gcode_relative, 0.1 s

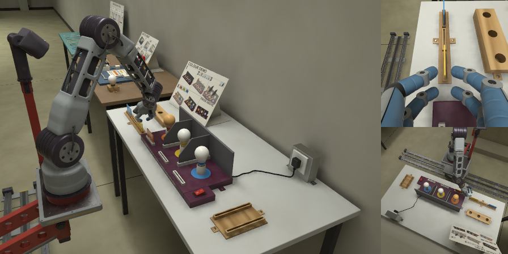R 718 350 117, 1 65 -76, 100 1 1, 19, tips 19 -17 146, 18 18 146, -18 18 146, -18 -17 146. Camera 277 -1055 807, 40 79 -46, 90 -44 2

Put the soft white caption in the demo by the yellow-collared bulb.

G91 G1 X0.0 Y6.2 Z-3.3 A-0.1 B0.2 C-0.1 S19.3
